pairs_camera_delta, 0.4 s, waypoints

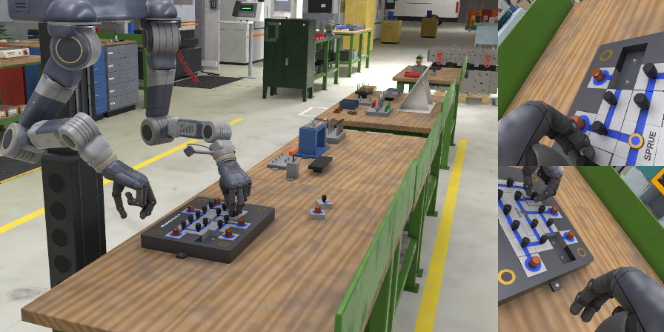R -280 113 1446, -2 96 28, 99 -3 15, 29, tips 15 25 124, 24 69 126, 6 69 125, -10 40 66, -21 39 59. L -48 127 1693, 3 97 25, -47 -21 86, 5, tips 14 -36 124, 24 -55 125, 6 -57 125, -10 -43 56, -22 -42 51. Base. Camera 640, 2 -96 -27

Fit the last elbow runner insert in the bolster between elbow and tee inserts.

R: position x=+0 y=+0 z=+0 grip=+1 thumb thumb_x=+0 thumb_y=+0 thumb_z=+0 index index_x=+0 index_y=+0 index_z=+0 middle middle_x=+0 middle_y=+0 middle_z=+0 ring ring_x=+0 ring_y=+0 ring_z=+0 little little_x=+0 little_y=+0 little_z=+0 | L: position x=+0 y=+2 z=+1 rotation rx=-0.1 ry=+0.0 rz=+0.0 grip=-5 thumb thumb_x=+0 thumb_y=-9 thumb_z=-3 index index_x=-1 index_y=+4 index_z=-1 middle middle_x=+0 middle_y=+5 middle_z=-2 ring ring_x=+0 ring_y=+0 ring_z=+0 little little_x=+1 little_y=+0 little_z=+0 | base forward=+0 left=-1 turn_left=+0.0
